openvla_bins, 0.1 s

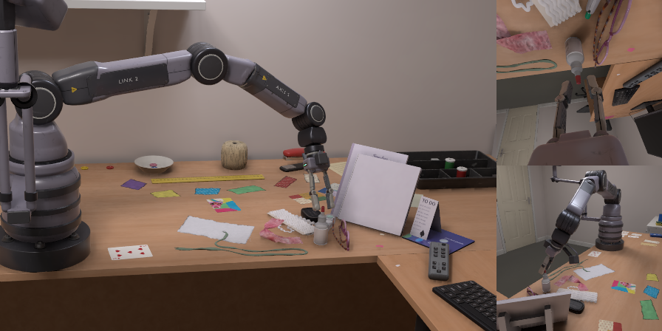R 169 83 1867, 15 98 -16, 92 -8 37, 24. Camera 772, 5 -95 -32

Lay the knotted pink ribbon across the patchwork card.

122 121 129 135 131 130 66
